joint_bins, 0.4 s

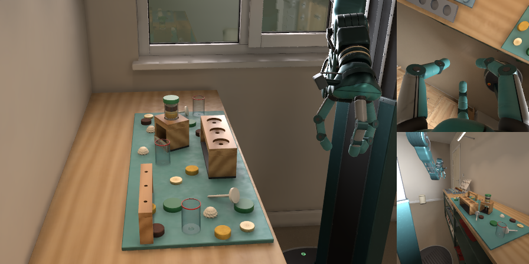R joints -40 39 100 10 -82 168, 509 387 318, 23 21 -95, -54 -78 -30, 59, tips 0 -38 152, 33 19 153, -33 19 153. Torso joints 787. Base. Camera 1201 899 703, -51 -76 -40, -83 55 0

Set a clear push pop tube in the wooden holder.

128 128 130 128 127 128 103 128 128 128 128 128 128 128 128 128 128 152 125 80
